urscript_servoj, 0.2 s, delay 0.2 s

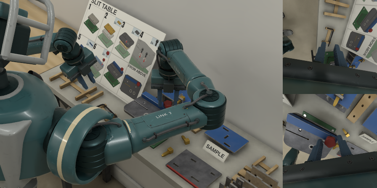R joints 91 37 -93 87 -90 87 -157, 518 -184 133, 1 0 -100, 45 -89 0, 39. L joints 66 33 -64 116 61 -99 -37, 451 90 153, 31 -10 -94, 89 -31 33, 22. Torso joints 427. Base. Camera -498 -694 1070, 67 40 -62, 52 -86 0
servoj([1.5806, 0.6536, -1.6213, 1.5264, -1.5635, 1.5190, -2.7395]) # right
rq_move(164) # right
servoj([1.1578, 0.5776, -1.1116, 2.0274, 1.0623, -1.7240, -0.6438]) # left
rq_move(203) # left
set_torso([0.427])
set_base([0.000, 0.000, 0.0000])

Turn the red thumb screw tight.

servoj([1.6247, 0.6499, -1.6688, 1.5244, -1.5323, 1.5032, -2.2023]) # right
rq_move(210) # right
servoj([1.1680, 0.5748, -1.1044, 2.0268, 1.0740, -1.7343, -0.6429]) # left
set_torso([0.422])
set_base([0.000, 0.000, -0.0001])
